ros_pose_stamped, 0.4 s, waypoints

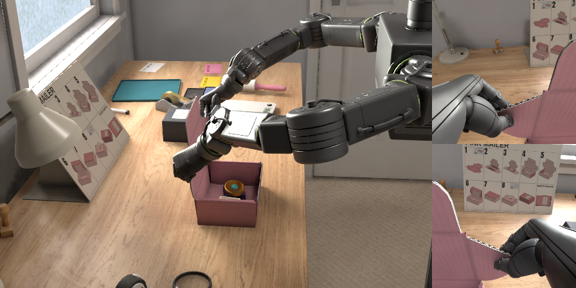R 566 -138 918, 7 56 -83, 94 -32 -14, 0, tips 12 35 104, 16 44 104, 6 45 105, -8 35 47, -18 35 43. L 565 148 918, 7 -56 -83, -93 -33 14, 0, tips 11 -33 104, 20 -41 105, 5 -44 105, -8 -35 48, -18 -35 43. Base. Camera 306 1399 1590, 14 -89 -43, -99 -14 -2
right_pose: {position: {x: 0.5655, y: -0.1383, z: 0.9181}, orientation: {x: -0.790, y: -0.538, z: -0.196, w: 0.221}}
right_gripper: {position: 0.0000}
right_thumb: {thumb_x: 0.0117, thumb_y: 0.0345, thumb_z: 0.1044}
right_index: {index_x: 0.0160, index_y: 0.0436, index_z: 0.1044}
right_middle: {middle_x: 0.0059, middle_y: 0.0450, middle_z: 0.1053}
right_ring: {ring_x: -0.0081, ring_y: 0.0352, ring_z: 0.0471}
right_little: {little_x: -0.0183, little_y: 0.0352, little_z: 0.0428}
left_pose: {position: {x: 0.5653, y: 0.1477, z: 0.9179}, orientation: {x: 0.792, y: -0.535, z: 0.195, w: 0.221}}
left_gripper: {position: 0.0000}
left_thumb: {thumb_x: 0.0113, thumb_y: -0.0333, thumb_z: 0.1035}
left_index: {index_x: 0.0196, index_y: -0.0414, index_z: 0.1050}
left_middle: {middle_x: 0.0045, middle_y: -0.0443, middle_z: 0.1051}
left_ring: {ring_x: -0.0081, ring_y: -0.0349, ring_z: 0.0478}
left_little: {little_x: -0.0183, little_y: -0.0353, little_z: 0.0430}
base: {forward: 0.0000, left: 0.0000, turn_left: 0.000}

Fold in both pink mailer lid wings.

right_pose: {position: {x: 0.5413, y: -0.1209, z: 0.9201}, orientation: {x: -0.874, y: -0.384, z: -0.236, w: 0.182}}
right_thumb: {thumb_x: 0.0156, thumb_y: 0.0655, thumb_z: 0.0874}
right_index: {index_x: 0.0165, index_y: 0.0314, index_z: 0.0984}
right_middle: {middle_x: 0.0034, middle_y: 0.0286, middle_z: 0.0953}
right_ring: {ring_x: -0.0086, ring_y: 0.0360, ring_z: 0.0468}
right_little: {little_x: -0.0181, little_y: 0.0356, little_z: 0.0425}
left_pose: {position: {x: 0.5412, y: 0.1301, z: 0.9210}, orientation: {x: 0.874, y: -0.383, z: 0.238, w: 0.182}}
left_thumb: {thumb_x: 0.0168, thumb_y: -0.0609, thumb_z: 0.0882}
left_index: {index_x: 0.0153, index_y: -0.0265, index_z: 0.0972}
left_middle: {middle_x: 0.0036, middle_y: -0.0279, middle_z: 0.0952}
left_ring: {ring_x: -0.0086, ring_y: -0.0357, ring_z: 0.0470}
left_little: {little_x: -0.0181, little_y: -0.0356, little_z: 0.0426}
base: {forward: 0.0000, left: 0.0001, turn_left: 0.000}
